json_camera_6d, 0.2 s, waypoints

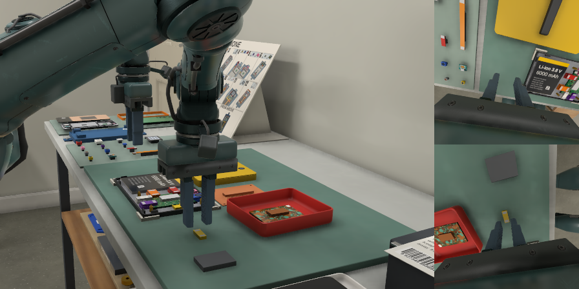R -30 111 775, -1 97 24, -91 9 -40, 19. L -175 -15 1075, -1 97 25, 42 23 -88, 32. Base. Camera 341, 2 -97 -25
{"right": {"position": [-0.030, 0.111, 0.775], "rotation": [0.414, 0.228, -0.881, -0.910, 0.089, -0.405], "gripper": 0.019}, "left": {"position": [-0.175, -0.015, 1.075], "rotation": [0.908, -0.090, 0.409, 0.419, 0.230, -0.878], "gripper": 0.032}, "base": [0.000, 0.000, 0.000]}

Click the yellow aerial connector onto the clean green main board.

{"right": {"position": [-0.032, 0.122, 0.778], "rotation": [0.422, 0.227, -0.878, -0.906, 0.091, -0.412], "gripper": 0.019}, "left": {"position": [-0.175, -0.015, 1.075], "rotation": [0.908, -0.089, 0.410, 0.419, 0.230, -0.878], "gripper": 0.032}, "base": [0.000, 0.000, 0.000]}
